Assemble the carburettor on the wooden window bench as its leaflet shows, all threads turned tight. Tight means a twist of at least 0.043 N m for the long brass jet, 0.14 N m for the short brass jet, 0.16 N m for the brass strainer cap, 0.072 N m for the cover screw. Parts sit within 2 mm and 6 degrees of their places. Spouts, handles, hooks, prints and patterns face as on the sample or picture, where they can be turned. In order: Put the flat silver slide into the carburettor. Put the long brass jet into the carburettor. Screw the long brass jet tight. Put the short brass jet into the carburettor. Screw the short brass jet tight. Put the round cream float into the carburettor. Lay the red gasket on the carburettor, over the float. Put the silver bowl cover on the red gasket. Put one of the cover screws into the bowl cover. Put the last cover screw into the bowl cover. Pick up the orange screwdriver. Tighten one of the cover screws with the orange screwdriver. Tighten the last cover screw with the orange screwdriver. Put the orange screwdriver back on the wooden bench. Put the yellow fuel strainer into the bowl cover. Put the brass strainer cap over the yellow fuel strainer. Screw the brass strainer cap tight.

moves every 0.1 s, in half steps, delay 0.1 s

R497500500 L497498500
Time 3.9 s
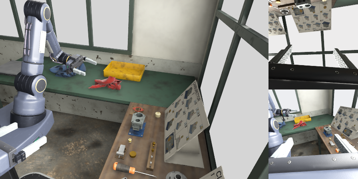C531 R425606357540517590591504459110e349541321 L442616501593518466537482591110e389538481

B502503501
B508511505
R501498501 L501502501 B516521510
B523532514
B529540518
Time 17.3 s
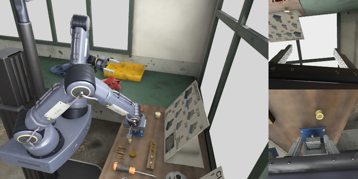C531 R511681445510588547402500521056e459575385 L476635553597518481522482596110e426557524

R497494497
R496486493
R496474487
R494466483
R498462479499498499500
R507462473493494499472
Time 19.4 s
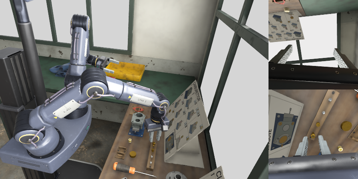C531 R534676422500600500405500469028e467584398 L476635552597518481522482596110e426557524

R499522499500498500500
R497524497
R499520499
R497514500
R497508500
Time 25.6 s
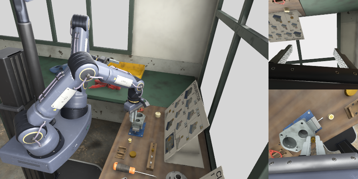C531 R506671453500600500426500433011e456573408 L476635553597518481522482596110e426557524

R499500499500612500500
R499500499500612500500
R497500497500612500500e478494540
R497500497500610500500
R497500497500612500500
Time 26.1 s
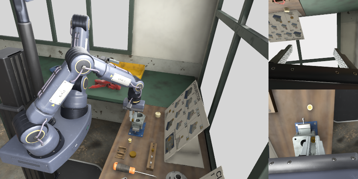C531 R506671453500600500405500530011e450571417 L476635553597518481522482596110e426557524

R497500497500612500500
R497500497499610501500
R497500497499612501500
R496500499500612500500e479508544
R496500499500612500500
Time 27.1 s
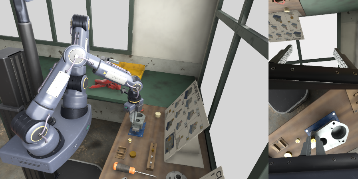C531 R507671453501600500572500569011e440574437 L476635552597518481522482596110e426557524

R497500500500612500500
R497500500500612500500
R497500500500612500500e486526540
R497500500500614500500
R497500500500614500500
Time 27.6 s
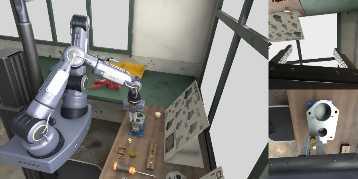C531 R506671453500600500596500473011e436579447 L476635552597518481522482596110e426557524

R497500500500612500500
R499500499500612500500e490530535
R499500499500604500500
R499500499500566500500
R499500499500526500500
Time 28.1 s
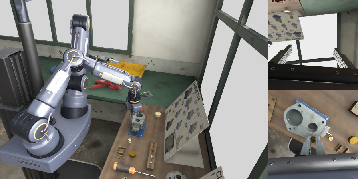C531 R506671453500600500531500405011e433586456 L476635553597518481522482596110e426557524

hold
hold
R499500499500500500513
hold
hold
hold
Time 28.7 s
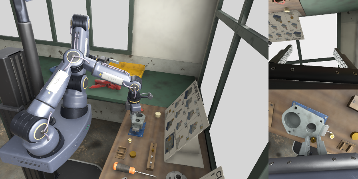C531 R506671453500600500526500404023e432587456 L476635553597518481522482596110e426557524

R499498499500490500500
R499498499500450500500
R499498499500408500500
R499498499501386499500e508476472
R499498499501380499500
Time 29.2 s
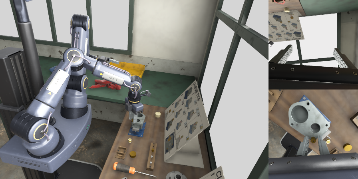C531 R506671453500600500566500425024e433584454 L476635552597518481522482596110e426557524

R497500497500382500500
R499498499500384500500
R499498499500382500500
R499498499500380500500e515480465
R499498499500382500500
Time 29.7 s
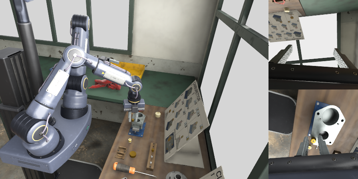C531 R506671453500600500597500524024e437577444 L476635552597518481522482596110e426557524

R497498500500380500500
R499498499500384500500
R497500497500384500500
R499500499500382500500e518488465
R499500499500382500500
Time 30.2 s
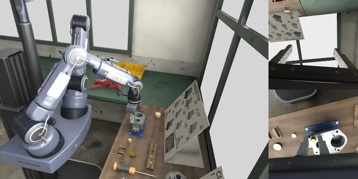C531 R506671453500600500523500597024e442573433 L476635552597518481522482596110e426557524

R499498499500382500500
R499498499501384501500
R499498499500384500500e518498465
R499500499500382500500
R496498499500382500500
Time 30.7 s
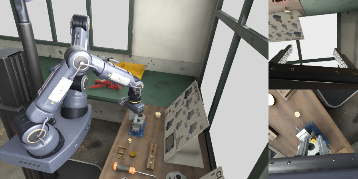C531 R507671453500600500424500565024e447571423 L476635552597518481522482596110e426557524

R497498497500384500500
R499500499500382500500
R497500500500382500500e518504470
R497498500501382499500
R497498497500390500476
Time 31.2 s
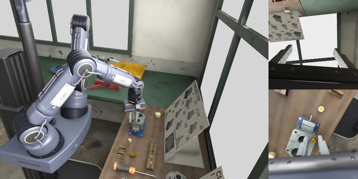C531 R506671453500600499407500463024e453572413 L476634552597518481522482596110e426557524

R500498497500430500500
hold
hold
R496498499500500500500
R497498500
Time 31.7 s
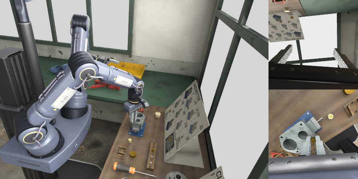C531 R507671453500600500430500429011e456573409 L476635552597518481522482596110e426557524

R497498500500508500500
R497498500500548500500
R497498500500592500500
R497500500500614500500e478492537
R497500500500618500500
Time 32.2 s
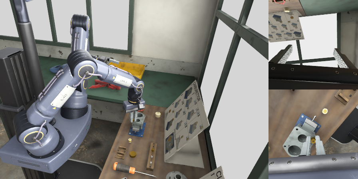C531 R507671453500600500406500467011e454572411 L476635552597518481522482596110e427557524

R497500500500616500500
R497500500500618500500
R497500500500618500500e478500543
R497500500500618500500
R500498500500618500500
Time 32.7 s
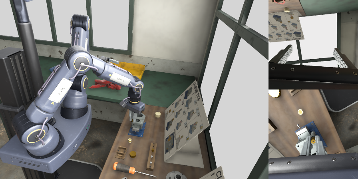C531 R506671453500600500427500568011e448571422 L476635552597518481522482596110e426557524

R500498500500618500500
R499500499500618500500
R499500499500620500500e478510545
R499498499500620500500
R499498499500618500500
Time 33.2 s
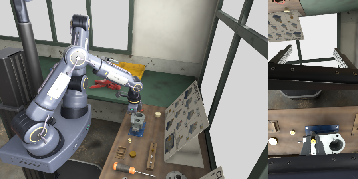C531 R506671453500600500527500596011e442572432 L476635553597518481522482596110e426557524

R499500499500616500500
R499498499500616500500
R499498499500618500500e482522544
R499498499500620500500
R497498497500618500500
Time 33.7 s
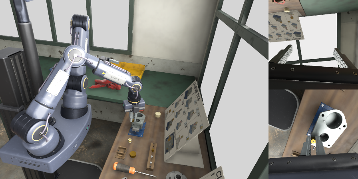C531 R506671454500600500598500521011e438577443 L476635553597518481522482596110e426557524

R497498497500618500500
R497498497499620501500
R497498497499616501500e487532538
R497498497499618501500
R497498497500608500500
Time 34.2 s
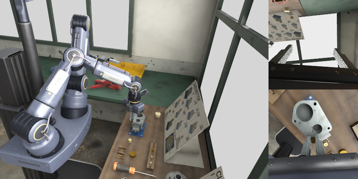C531 R507671453500600500563500423011e434583453 L476635552597518481522482596110e426557524

R496498499500568500500
R496498499499526501500
hold
hold
R496498499500498500513
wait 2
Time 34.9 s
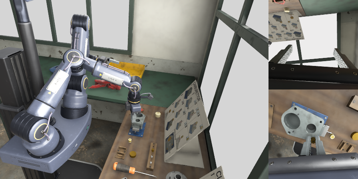C531 R507671453501600500525500403011e432587456 L476635552597518481522482596110e426557524

hold
hold
hold
R499500499500490500500
R499500499500452500500
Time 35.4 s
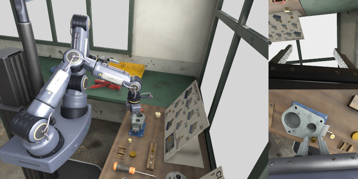C531 R506671453500600500526500404024e432587456 L476635553597518481522482596110e426557524

R500500497500412500500e508482480
R500498497500392500500
R499498499500388500500
R499498499500386500500e511474469
R499498499500384500500
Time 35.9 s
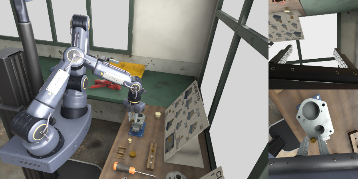C531 R507671453500600500590500456024e435582451 L476635552597518481522482596110e426557524

R496498499500384500500
R499498499501388501500
R499500499501388501500e515484467
R499500499501388499500
R496498499501386499500
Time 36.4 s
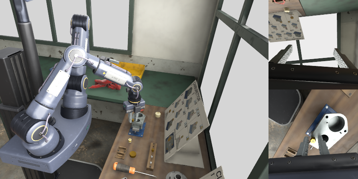C531 R507671453500600500583500556024e439576441 L476635552597518481522482596110e426557524

R499498499500388500500
R499498499500388500500
R499498499500386500500
R497498497500386500500e517492466
R499500499500390500500
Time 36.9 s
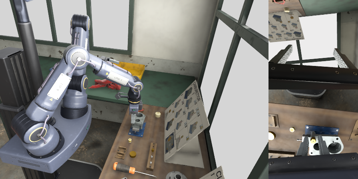C531 R506671453500600500492500600024e443572430 L476635552597518481522482596110e426557524

R497500500500388500500
R499498499501384499500
R499498499500386500500
R499498499500396500476
R499498499500434500500
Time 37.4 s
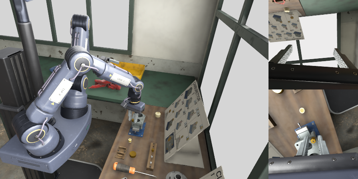C531 R507671453500600500410500544024e449571421 L476635552597518481522482596110e427557524

hold
hold
hold
hold
R499500499500508500500
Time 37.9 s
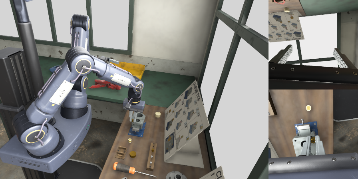C531 R506671453500600500403500526011e450571418 L476635553597518481522482596110e426557524

R499500499500546500500e487500521
R499500499500588500500
R499500499500608500500
R499500499500612500500
R499500499500614500500
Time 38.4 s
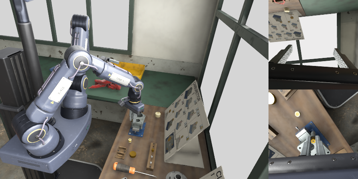C531 R506671453500600500438500578011e447571423 L476635553597518481522482596110e426557524

R499500499500614500500e479506544
R499500499500614500500
R499500499500612500500
R499500499500614500500
R499500499500612500500
